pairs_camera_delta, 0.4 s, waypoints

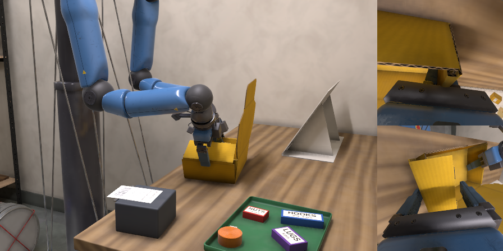R 63 76 1220, 15 68 72, 24 -73 64, 94. L 139 102 1467, 41 90 15, 30 -29 91, 17. Base. Camera 454, 1 -97 -23

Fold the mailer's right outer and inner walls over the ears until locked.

R: position x=+10 y=-8 z=+22 rotation rx=+0.5 ry=-0.1 rz=+0.2 grip=-38 | L: position x=+4 y=+17 z=+9 rotation rx=+1.2 ry=-0.7 rz=-1.4 grip=-2
